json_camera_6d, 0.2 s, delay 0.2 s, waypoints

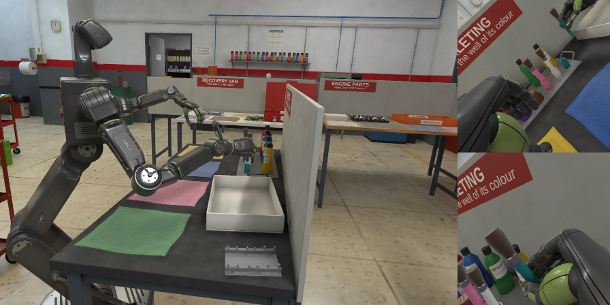R 78 -24 1361, 18 16 97, 97 -22 -14, 9, tips 15 34 124, 20 59 126, 4 58 125, -12 53 121, -28 54 110. L -188 -163 1697, 24 97 10, -84 16 52, 48, tips 15 -15 125, 21 -79 125, 4 -78 125, -12 -79 121, -28 -81 109. Base. Camera 481, 4 -97 -25
{"right": {"position": [0.078, -0.024, 1.361], "rotation": [-0.185, -0.963, 0.197, 0.966, -0.215, -0.144], "gripper": 0.009, "thumb": [0.015, 0.034, 0.124], "index": [0.020, 0.059, 0.126], "middle": [0.004, 0.058, 0.125], "ring": [-0.012, 0.053, 0.121], "little": [-0.028, 0.054, 0.110]}, "left": {"position": [-0.188, -0.163, 1.697], "rotation": [-0.488, 0.208, -0.847, -0.839, 0.155, 0.522], "gripper": 0.048, "thumb": [0.015, -0.015, 0.125], "index": [0.021, -0.079, 0.125], "middle": [0.004, -0.078, 0.125], "ring": [-0.012, -0.079, 0.121], "little": [-0.028, -0.081, 0.109]}, "base": [0.000, 0.000, 0.000]}

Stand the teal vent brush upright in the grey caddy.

{"right": {"position": [0.085, -0.028, 1.404], "rotation": [-0.117, -0.987, 0.113, 0.963, -0.141, -0.228], "gripper": 0.000, "thumb": [0.014, 0.051, 0.118], "index": [0.020, 0.048, 0.122], "middle": [0.004, 0.053, 0.123], "ring": [-0.012, 0.051, 0.121], "little": [-0.028, 0.054, 0.110]}, "left": {"position": [-0.189, -0.163, 1.697], "rotation": [-0.483, 0.212, -0.849, -0.840, 0.162, 0.518], "gripper": 0.048, "thumb": [0.015, -0.016, 0.125], "index": [0.021, -0.079, 0.125], "middle": [0.004, -0.079, 0.125], "ring": [-0.012, -0.080, 0.122], "little": [-0.027, -0.081, 0.109]}, "base": [0.000, 0.000, 0.001]}
